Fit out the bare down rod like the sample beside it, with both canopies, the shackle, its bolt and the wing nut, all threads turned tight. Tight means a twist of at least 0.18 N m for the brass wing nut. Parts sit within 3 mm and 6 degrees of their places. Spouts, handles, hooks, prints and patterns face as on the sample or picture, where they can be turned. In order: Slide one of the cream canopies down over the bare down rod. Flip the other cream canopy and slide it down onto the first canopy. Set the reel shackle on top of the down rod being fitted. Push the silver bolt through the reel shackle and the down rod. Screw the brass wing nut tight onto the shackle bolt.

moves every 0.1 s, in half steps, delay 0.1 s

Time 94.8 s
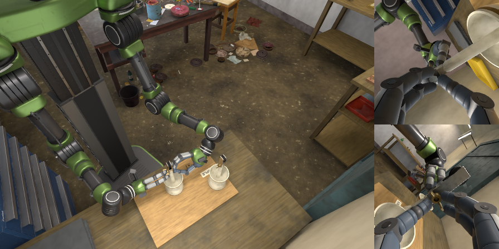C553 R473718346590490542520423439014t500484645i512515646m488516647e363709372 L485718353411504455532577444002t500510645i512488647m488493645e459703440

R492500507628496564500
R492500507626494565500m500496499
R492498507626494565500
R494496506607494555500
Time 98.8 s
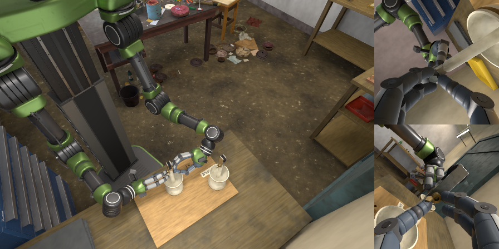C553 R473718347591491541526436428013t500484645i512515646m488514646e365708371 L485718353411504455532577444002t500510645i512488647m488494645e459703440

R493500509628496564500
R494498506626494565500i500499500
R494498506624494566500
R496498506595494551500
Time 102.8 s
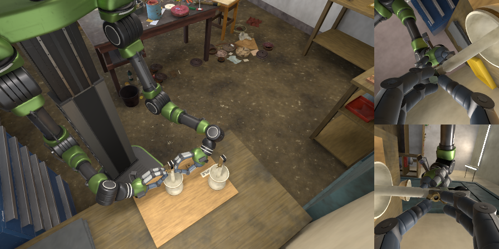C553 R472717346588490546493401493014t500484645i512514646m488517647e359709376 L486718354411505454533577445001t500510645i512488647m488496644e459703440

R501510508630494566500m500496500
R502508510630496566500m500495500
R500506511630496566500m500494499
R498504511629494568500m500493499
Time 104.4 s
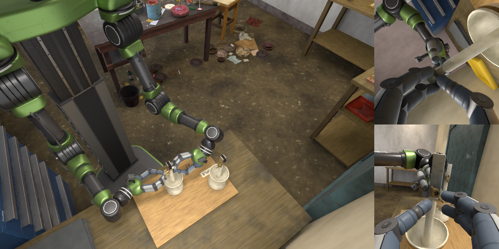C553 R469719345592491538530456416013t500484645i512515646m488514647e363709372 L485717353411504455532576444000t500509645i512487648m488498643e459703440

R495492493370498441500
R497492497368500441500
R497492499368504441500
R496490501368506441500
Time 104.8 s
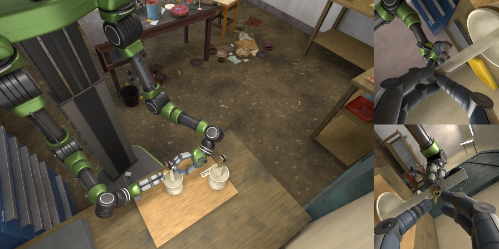C553 R468718343589490545506406466012t500484645i512514647m488514647e360709375 L485717353411504455532576444000t500509645i512487648m488498643e459703440

R495490504370508441500
R496490506371508438500
R494492506376508439500
R496494506393508445500
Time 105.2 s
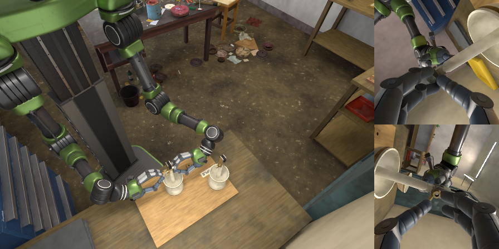C553 R468717344587495549470415544012t500484645i512514647m488514647e351708384 L485717353411504455532576444000t500509645i512487648m488498643e459703440

R496498506413508453500
R498500505426506459500
R504500505441506466500
R517500511463504479500
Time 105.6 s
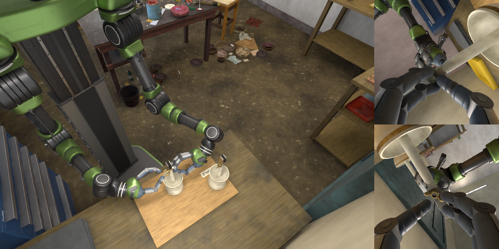C553 R468716345587496549453466581012t500484645i512514647m488514647e345707388 L485717353411504455532576444000t500509645i512487648m488498643e459703440

R525498516492502495500
R522498513524498513500
R513500506546498526500
R506500500558498532500
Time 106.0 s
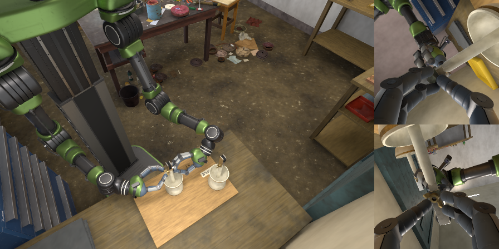C553 R471716347588495548452477585013t500484645i512514647m488515647e345707387 L485717353411504455532576444000t500509645i512487648m488498643e459703440

R504502499569498539500
R503504497592496550500
R503508497611494560500
R501508496623492564500m500498499
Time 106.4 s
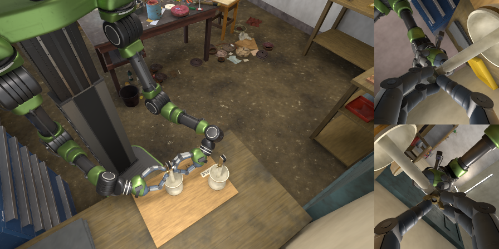C553 R473716347588495548461435565013t500485645i512514647m488516647e348707384 L485717353411504455532577444000t500509645i512487648m488498642e459703440

R499508498628492564500
R498508501629492562500
R496508501631494561500m500494498
R495508504631496561500m500492498
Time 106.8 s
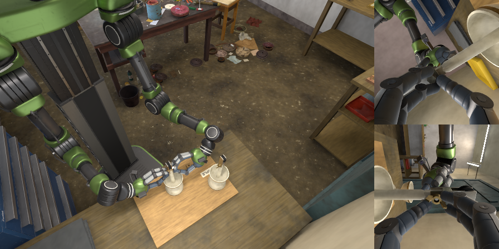C553 R473717346588492546498401487015t500485645i512514647m488520648e360709375 L485718353411504455532577444000t500509645i512487648m488499642e459703440

R493506505631496561500m500491497
R492502507629498562500m500491497
R493500509629498562500m500492497
R493500509628498564500
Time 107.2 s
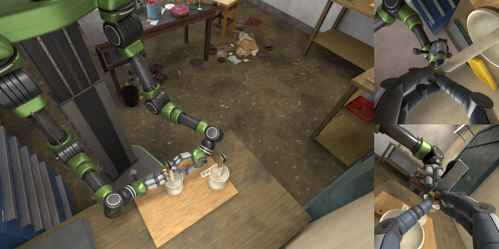C553 R473719347591492541527437427013t500485645i512514647m488516647e365709371 L485717353411504455532577444000t500508645i512487648m488499642e459703440

R493500509628496564500
R492496507626494565500
R492494507610494558500m500497499
R495496504571496536500m500503501
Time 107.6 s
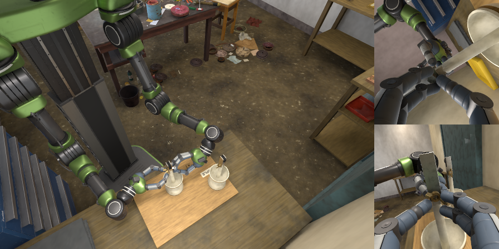C553 R472719348592499538538519409010t500485645i512514647m488510645e366708370 L485717353411504455532576444000t500508645i512487648m488499642e459703440

R495500504533498516500m500504502
Ri500500499m500504502
hold
hold
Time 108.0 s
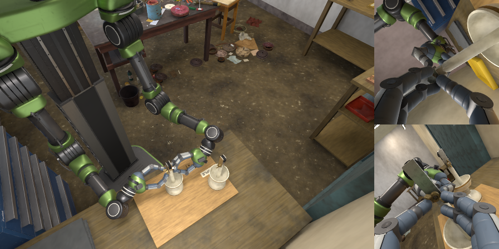C553 R472718348592502540533552422012t500485645i512515647m488513646e365708370 L485717353411504455532577444000t500508645i512487648m488499642e459703440

Rm500501500
R496500499480502490500
R494504494438504469500
R490504489399506451500i500499500 L496496499
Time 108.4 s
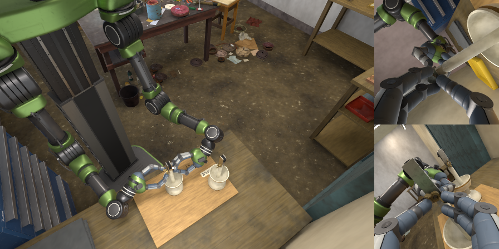C553 R472719348592501540534549420012t500485645i512515646m488514647e365708370 L485717353411504455532577444000t500508645i512487648m488499642e459703440

R484502485380506439500
R481500483374504435500
R481498483374500433500
R486496486372498436500
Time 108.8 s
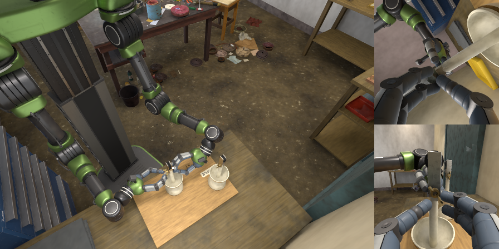C553 R470719346593495537535478409012t500485645i512514646m488514647e365709371 L485717353411504455532576444000t500508645i512487648m488499642e459703440

R493494492371498438500
R496492495370498441500
R497492499368500441500
R498490501368502441500
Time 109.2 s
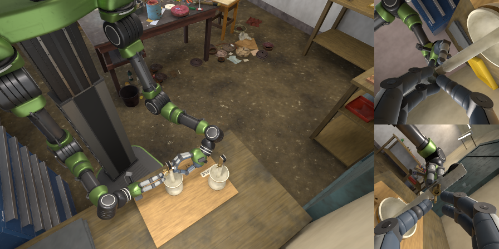C553 R469719344589490544512411456012t500485645i512514646m488514647e361709374 L485717353411504455532576444000t500508645i512487648m488499642e459703440

R497490503368504441500
R495490504370506441500
R494492506371508436500
R494494506382508438500
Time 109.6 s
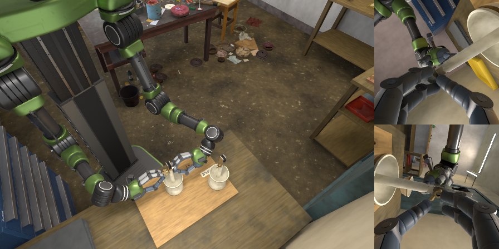C553 R469717344587495549476409533012t500485645i512514646m488514647e353708382 L485717353411504455532576444000t500508645i512487648m488499642e459703440

R496496506402506446500
R497498503420506456500
R499500503431504461500
R509500507449504472500
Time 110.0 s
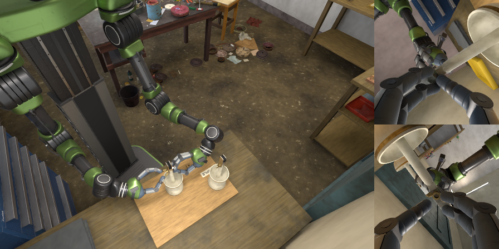C553 R469716345587497549454459579012t500485645i512514646m488514647e346707387 L485717353411504454532576444000t500508645i512487648m488499642e459703440

R523500515
R524498519505502502500
R518500515532498518500
R515502507551498528500m500501502
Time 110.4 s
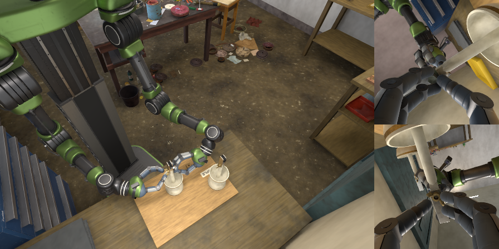C553 R471716347588496548452478585012t500485645i512514646m488513645e345707387 L485717353411504454533576444000t500509645i512488647m488501641e459703439

R514502503562498535500
R513504502578498544500m500504503
R513506500600498558500t500503499i500498500m500502502 L484498497
R510510498617496566500t500506497i500495498m500498500
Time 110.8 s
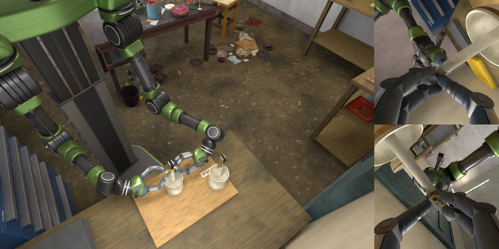C553 R472716347587495549457444571012t500485645i512514646m488514645e347707385 L486717353411505454533576444000t500509645i512488647m488502640e459703439

R509510497627494569500t500505498i500497499m500498500
R508510499629494568500i500497499m500496500
R508512504631494568500t500502500
R505512507631494568500t500500501i500500501m500497501
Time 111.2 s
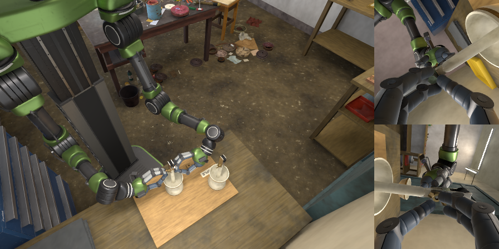C553 R473717346588492547486401509006t500490643i512510645m488517644e357709378 L486718354411505454533577445000t500509644i512487648m488501641e459703440

R502510510630494566500i500501500
R500508513628496566500t500494502i500505501m500497502
R500506513628496566500i500504501
R498506513629496568500m500495502
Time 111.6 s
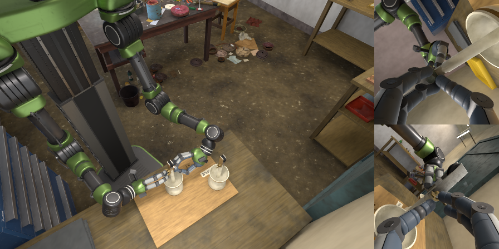C553 R473718346590490541521427436009t500489644i512511646m488518646e364709372 L485718354411505454533577445000t500507644i512486648m488499642e459703440

R498504511629494568500m500494501
R495500510627494569500m500498500
R495500508625494570500m500500499
R494500506596494553500i500502501
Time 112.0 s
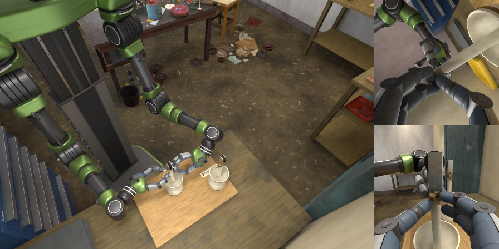C553 R473718348593499538537516409011t500485645i512512646m488513647e366708370 L485718353411504454532577444000t500507644i512487648m488499642e458703440

R494502506555494529500
Ri500504502
R497504503506498504500i500505502
Ri500506502
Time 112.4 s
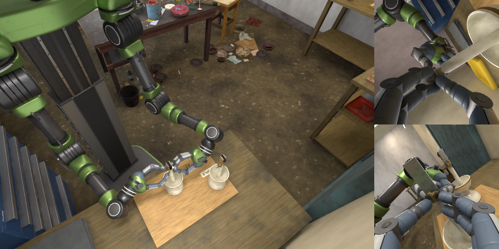C553 R473718348592502540533551421011t500485645i512512646m488514647e366708370 L485718353411504454532577444000t500507644i512487648m488499642e459703440

hold
R497502503498500501500i500507502
R493504498469502486500
R488506491425504463500i500506502
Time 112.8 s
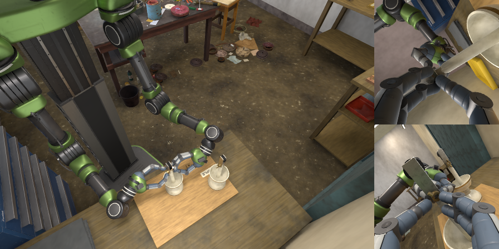C553 R473718348592502540533552421012t500485645i512513646m488514647e366708370 L485718353411504454532577444000t500507644i512487648m488499642e459703440

R482504485393504445500 L496496499
R481502482377504436500i500499500
R481500483374502435500i500497499
R484498485372500434500i500496499
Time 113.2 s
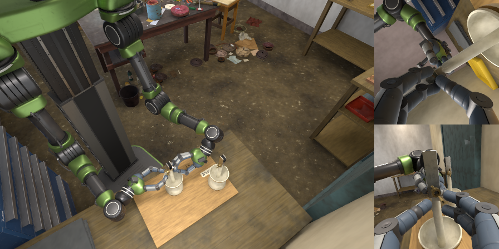C553 R471719346593497537537494407014t500485645i512519648m488514647e365708370 L485717353411504454532577444000t500507644i512487648m488499642e459703440

R487496488372496436500
R493494492371496438500
R496492495370498441500
R497490499368500441500
